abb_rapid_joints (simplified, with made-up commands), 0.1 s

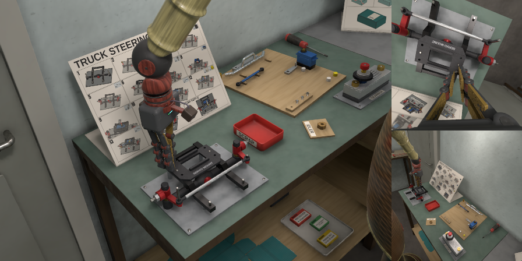R joints -45 38 34 73 0 36 19, 489 452 958, 0 -1 -100, -44 90 -1, 12. Torso joints 415. Base. Camera -200 773 1621, 68 -40 -61, -55 -83 -7
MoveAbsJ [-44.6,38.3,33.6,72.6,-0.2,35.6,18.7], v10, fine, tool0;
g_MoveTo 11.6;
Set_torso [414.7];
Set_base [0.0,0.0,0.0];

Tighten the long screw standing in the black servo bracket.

MoveAbsJ [-44.4,37.9,33.8,72.9,-0.3,35.0,27.6], v20, fine, tool0;
g_MoveTo 7.6;
Set_base [0.2,0.0,0.0];
